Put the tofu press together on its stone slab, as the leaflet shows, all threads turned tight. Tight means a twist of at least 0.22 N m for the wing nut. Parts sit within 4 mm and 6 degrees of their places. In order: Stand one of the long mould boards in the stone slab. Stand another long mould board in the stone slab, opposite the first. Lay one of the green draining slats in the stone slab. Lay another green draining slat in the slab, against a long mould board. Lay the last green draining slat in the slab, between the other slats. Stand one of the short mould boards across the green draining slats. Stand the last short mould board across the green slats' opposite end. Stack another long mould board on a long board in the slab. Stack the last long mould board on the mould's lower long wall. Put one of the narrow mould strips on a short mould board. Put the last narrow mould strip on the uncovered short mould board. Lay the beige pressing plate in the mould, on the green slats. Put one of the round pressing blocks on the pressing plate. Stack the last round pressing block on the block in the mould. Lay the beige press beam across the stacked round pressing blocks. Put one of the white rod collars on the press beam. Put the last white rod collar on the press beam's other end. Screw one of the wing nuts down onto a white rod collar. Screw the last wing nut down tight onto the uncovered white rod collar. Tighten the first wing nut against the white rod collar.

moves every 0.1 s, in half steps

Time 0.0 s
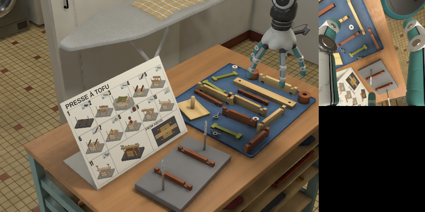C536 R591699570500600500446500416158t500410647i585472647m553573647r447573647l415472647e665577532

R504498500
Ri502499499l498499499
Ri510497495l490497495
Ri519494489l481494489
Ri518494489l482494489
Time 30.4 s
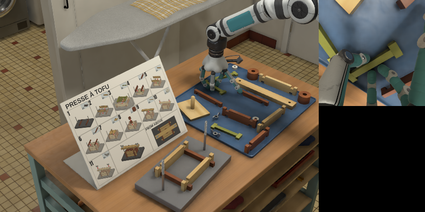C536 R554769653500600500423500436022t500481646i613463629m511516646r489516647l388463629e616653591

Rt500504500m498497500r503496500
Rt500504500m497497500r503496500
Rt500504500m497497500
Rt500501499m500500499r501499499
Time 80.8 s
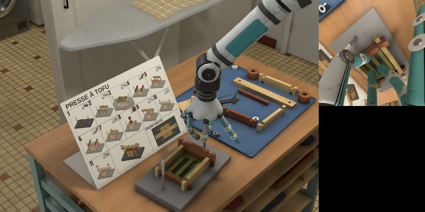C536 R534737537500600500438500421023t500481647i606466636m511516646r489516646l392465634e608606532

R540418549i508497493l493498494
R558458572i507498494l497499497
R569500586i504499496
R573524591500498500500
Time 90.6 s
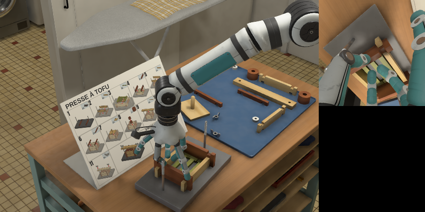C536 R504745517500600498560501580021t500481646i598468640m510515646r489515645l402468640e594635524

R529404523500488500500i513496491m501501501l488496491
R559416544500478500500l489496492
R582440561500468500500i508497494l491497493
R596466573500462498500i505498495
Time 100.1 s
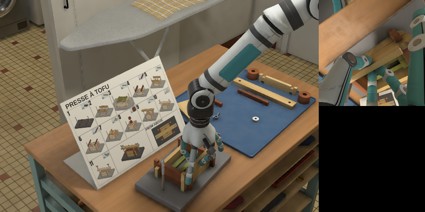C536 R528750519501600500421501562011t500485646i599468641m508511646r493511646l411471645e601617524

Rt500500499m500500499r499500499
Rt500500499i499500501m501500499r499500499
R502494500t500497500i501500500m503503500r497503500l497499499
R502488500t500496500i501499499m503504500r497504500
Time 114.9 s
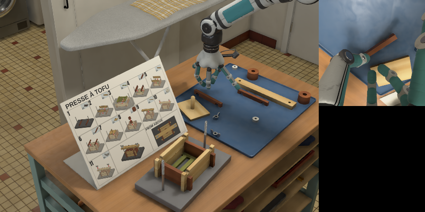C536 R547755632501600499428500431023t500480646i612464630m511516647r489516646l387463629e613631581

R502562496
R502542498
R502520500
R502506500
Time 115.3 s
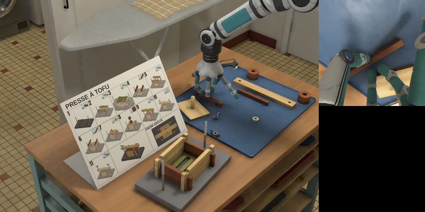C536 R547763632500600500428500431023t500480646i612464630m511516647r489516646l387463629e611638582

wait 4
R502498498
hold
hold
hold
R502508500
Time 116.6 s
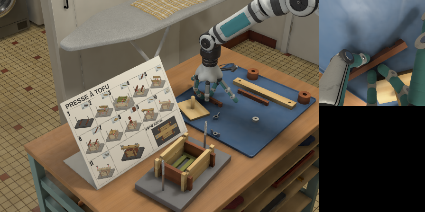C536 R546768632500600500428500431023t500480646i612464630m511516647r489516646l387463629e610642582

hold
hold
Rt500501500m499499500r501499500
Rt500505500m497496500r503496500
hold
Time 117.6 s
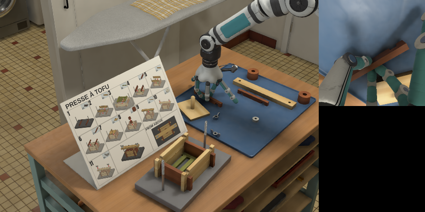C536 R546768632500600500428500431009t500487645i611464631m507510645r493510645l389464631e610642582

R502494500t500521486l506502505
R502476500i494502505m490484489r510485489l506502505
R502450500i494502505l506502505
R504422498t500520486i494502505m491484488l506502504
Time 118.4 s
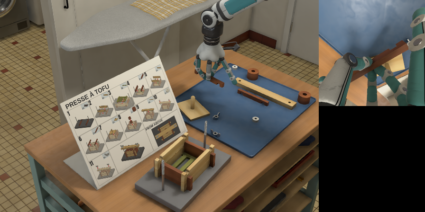C536 R546743629500600500428500431008t500488645i599468640m506510645r493510645l403468641e615621576

R485440403500496500500i499500501
R482466385i501500500m492484489l504502502
R482484379498496500500
R482490379498494500500
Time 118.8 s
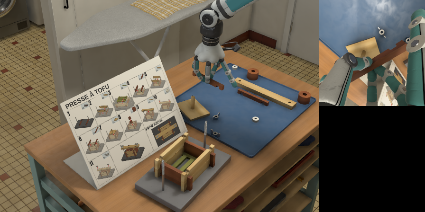C536 R542731607500600501429500429008t500488645i597468642m506510645r493510645l408470644e615609564

R482490379i499500500l502501501
R482490379500496500500
R480490379500496500500i497501502r508485489
R476490379498496500500i496501502l501500500
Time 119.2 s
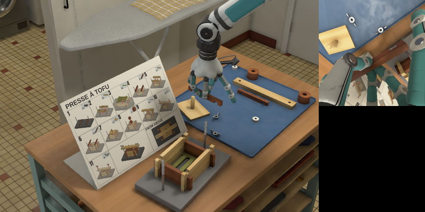C536 R537729577500600501432501427008t500488645i597468641m506510645r493510645l410471645e614604551

R472490383498496500500
R464488387498496500500
R456488388498494500500i497501501
R450490388
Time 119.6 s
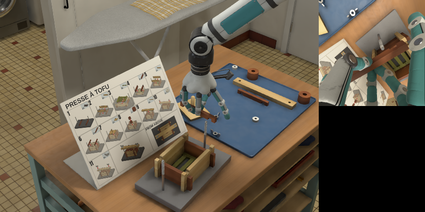C536 R528727551500600501435500424008t500488645i593470644m506510645r493510645l411471645e610605539

R448490390500496502500t500521485i497501501r508484489
R446490392500496502500
R446494394498496500500
R451514402498496500500
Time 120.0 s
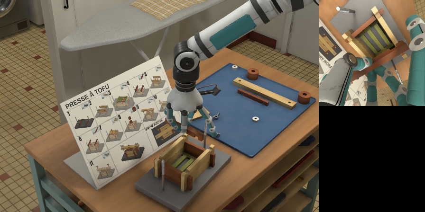C536 R515726527500600501437501422008t500488645i590471645m506510645r493510645l411471645e604612528

R457536414498496502500
R472554443
R487562472500498502500i499501501m493483488
R496556492
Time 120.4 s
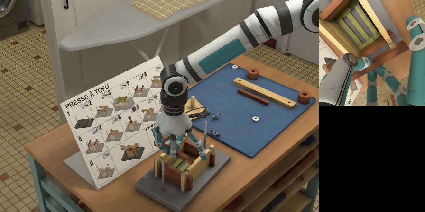C536 R508735513500600500438500421008t500488645i590471645m506510645r493510645l411471645e597625521

R502540498
R504520502
hold
hold
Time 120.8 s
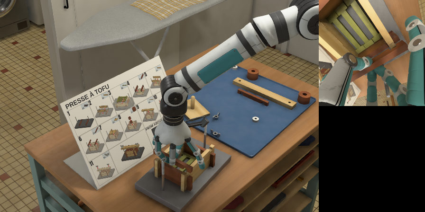C536 R507743513500600500439500421007t500488645i589471645m506510645r493510645l411471645e596628521

hold
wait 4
R506498502m494483489r507484489
R508500502
R508504502
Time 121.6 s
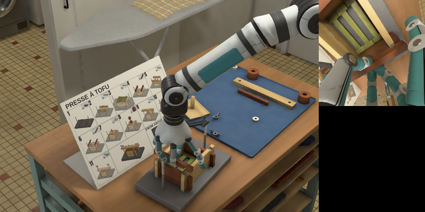C536 R508743513499600500439500421008t500488645i589471645m506510645r493510645l411471645e596628521

R506508500
R504508500
R502508500
R502508500
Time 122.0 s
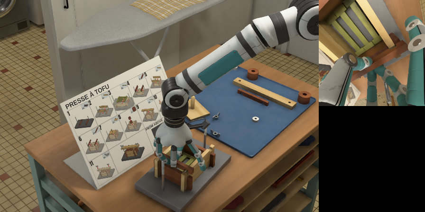C536 R508746513499600500439500421008t500488645i589471645m506509645r493510645l411471645e596629521

R504510500
R504508502
R504508502
R504510500
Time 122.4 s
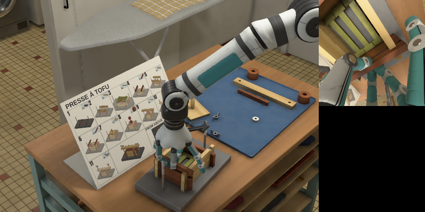C536 R508748513499600500439500421008t500488645i589471645m506510645r493510645l411471645e595631521

R504510500
Rr506483490
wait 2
Rt500512492m497490494r503490494
Rt500501499m500499499r500499499
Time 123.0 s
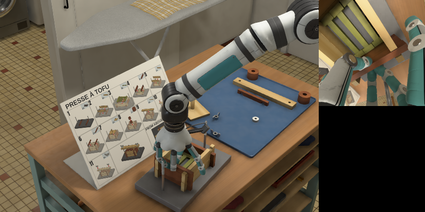C536 R508749513499600500439500421008t500487645i589471645m507510645r493510645l411471645e595632521

Rt500499500m500501500r500501500
Rr499501500
R504496500m501500500
Rt500499500m501500500r499500500
R502494500t500497499m502502499r498502499
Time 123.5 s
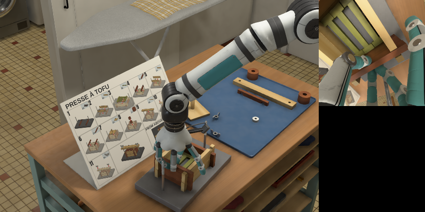C536 R508749513500600500439500421013t500485646i589471645m508512646r492512646l411471645e595631521

R502488500t500497499m502502499r498502499
R504470502
R504448502t500498501i511496494m502503501r498502501l489497494
R508422508500506500500i515495491m502502501l487496493
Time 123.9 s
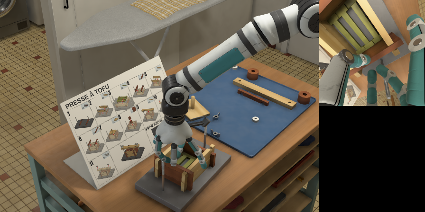C536 R508741513499600500438500421019t500482645i594470643m510514645r490514645l406470643e596627521

R515406519500514500500t500498501i515495491m502502501r498502501l483494490
R536416547500536498500t500499501i512496491r499502501l486495490
R555440576500558498500i510497492m501501501l490496492
R567472594500570500500i507498494
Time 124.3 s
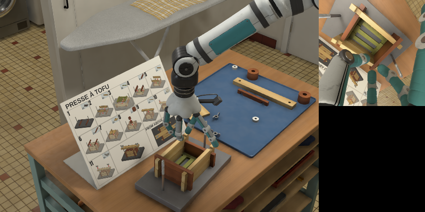C536 R517726526500600501416500446023t500480646i609465632m511516646r489516646l391464633e604612526

R571498600500576500500i505498496
R573510603500578498500l496499496
R573510603500578498500
R575510603500578500500
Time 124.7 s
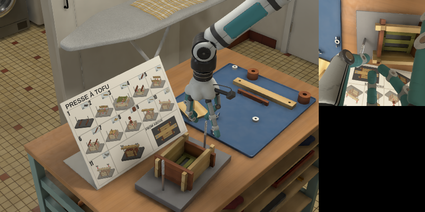C536 R533728549500600500400500503023t500480647i612464630m512516647r489516646l390464631e611603537

R575512601500578500500i501500499l497499497
R575512601500580500500
R573510603502580500500
R573510603502578498500i502499498
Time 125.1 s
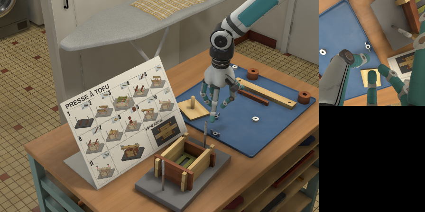C536 R549731571500600500420500560023t500480647i611464631m512516647r489516646l389464631e618598547

R573510603500578498500
R575512603500578500500
R575510603502578500500i501500499
R573510601502578500500
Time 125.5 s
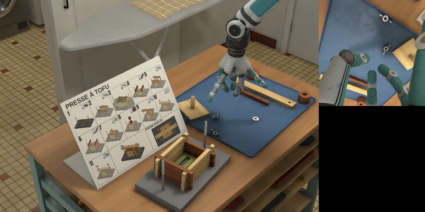C536 R565734594500600500469500595023t500480647i612463630m512516647r489516646l389464631e624596558

R573510601500578500500
R575512603500578498500
R573512603502578498500i502499498
R573518601502576500500
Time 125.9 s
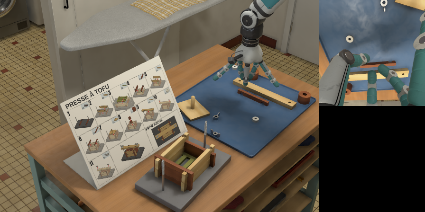C536 R580737617500600499529501596023t500480647i612464630m512516647r489516646l389464631e631598570

R569528596502574500500
R557552580502562500500i500500499
R544574558502546500500
R527580533502526498500
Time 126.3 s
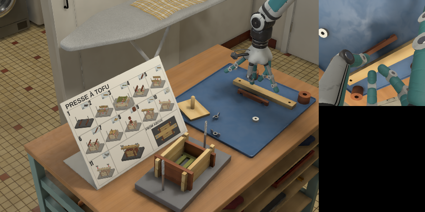C536 R592750633500600499566500575023t500480647i610464632m512516647r489516646l389464631e633606582

R512576512502510500500
R504560502i502499498
R502542498i502499498
R500522498
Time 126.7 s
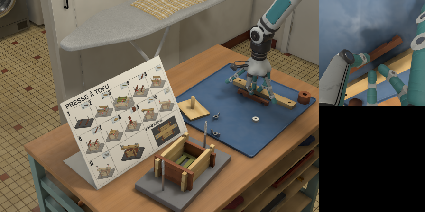C536 R593762634500600500568500573023t500480647i608464633m512516647r489516646l389464631e630615588

R500506498500500500500i504499496
hold
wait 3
R500498498
hold
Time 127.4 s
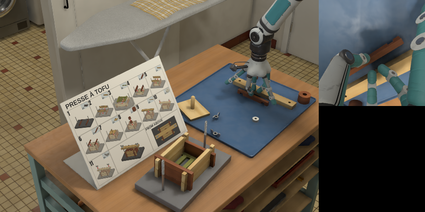C536 R592763633500600500568500573023t500480647i608465633m512516647r489516646l389464630e630616588

hold
hold
R502510498
R502522500
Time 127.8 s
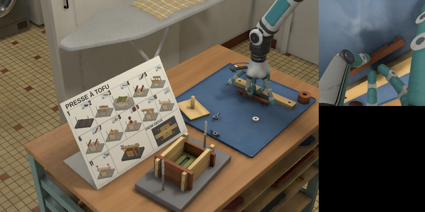C536 R592764633500600500568500573023t500480647i608465633m512516647r489516646l389464630e629617589

R502524500
R502518500
R502508498
R502502498
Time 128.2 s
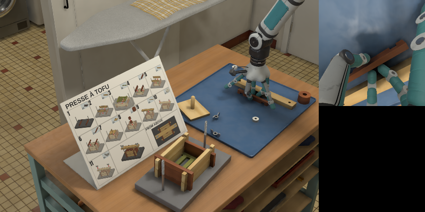C536 R592768633500600500568500573023t500480647i608465633m512516647r489516646l389464630e628620590

hold
hold
Rt500503500m498497500r501498500l499500499
Rt500505500m497496500r502497500
Rt500505500m497496500r502496500
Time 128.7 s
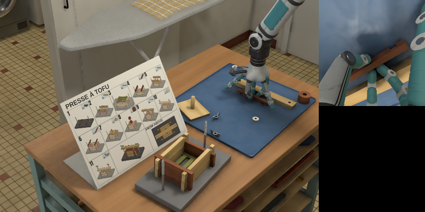C536 R592768633500600500568500573017t500484647i608465633m510514647r490514646l390464631e628620590

Rt500505500m497496500r502496500
Rm498497500r502496500
Rt500504498m498496498r502497499
Rt500512492i502500499m493490493r506492494l501500500
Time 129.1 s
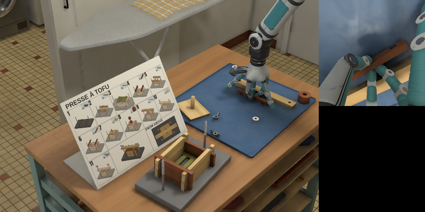C536 R592768633500600500568500573012t500486647i608465633m508512647r491512647l390464632e628620590

Rt500518488i498501502m490486489r509488490l504501503
R498490494t500515490i495502504m492488491r507489492l506502505
R493474482500498500500t500516490i493502505m493487492r506488493l505502504
R479462463t500518488i494502504m492486491r507487492
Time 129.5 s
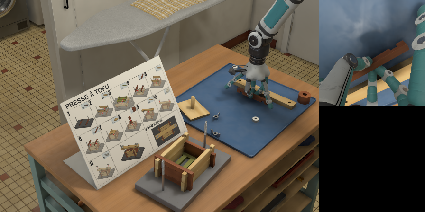C536 R591764631500600500568500574008t500488646i603467638m506511646r493511645l399467639e628618588

R462456439t500519487i494502504m492485490r507486491l501500501
R449454420500498500500t500519488i493502504
R441454410500496500500t500518488i493502504m493486490r507487491
R439454406i493502504r506487492l501500500
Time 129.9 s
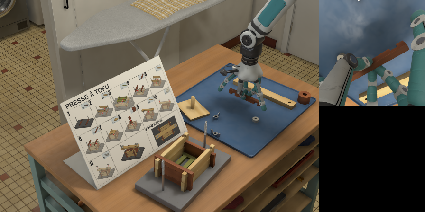C536 R579755613500600500566500575008t500488646i595469642m506510645r493510645l400467640e624609577

R439454404500498500500t500517489i494502503m494486491r506488492l501500500
R439454404500496500500i495502503l502501501
R439454406i496501502l504502503
R439452406498498502500l505502503
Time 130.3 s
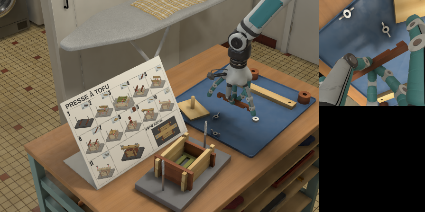C536 R566746594501600501565499576008t500488646i590471645m506510645r493510645l402468641e620602562

R439454406498498502500
R439454406498496500500m495486491r505487492l501500500
R439454406l502500501
R439454406500498500500
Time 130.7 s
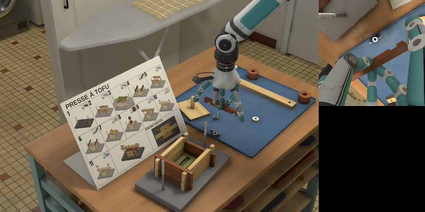C536 R550735570501600501563499578008t500488646i589471645m506510645r493510645l406469643e618599550

R439454406500498502500m495485491l503501501
R439454406498496502500
R439456406
R443480412500498500500r504487492l502501501
